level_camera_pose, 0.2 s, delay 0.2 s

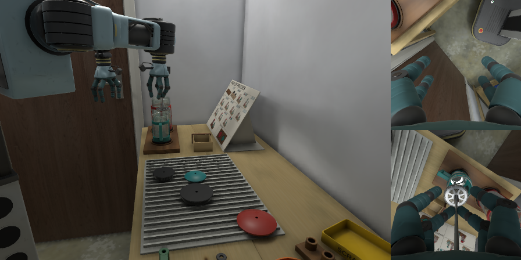R -162 195 1073, -6 100 -6, -63 1 77, 43, tips 19 -29 131, 19 30 131, -19 9 129, -19 -8 128. L -387 202 1077, 0 100 0, -44 0 -90, 80, tips 19 48 131, 19 -48 131, -19 -48 131, -19 48 131. Base. Camera 1201, 0 32 95, 100 1 0
R460549518494600494437501577043t500500500i500500500m500500500r500500500 L403551519500600500456500410080t500500500i500500500m500500500r500500500 B500500500

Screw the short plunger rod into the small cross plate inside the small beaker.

R457551520494600495436500577043m500486493r500513493 L403550519500600500456500410080
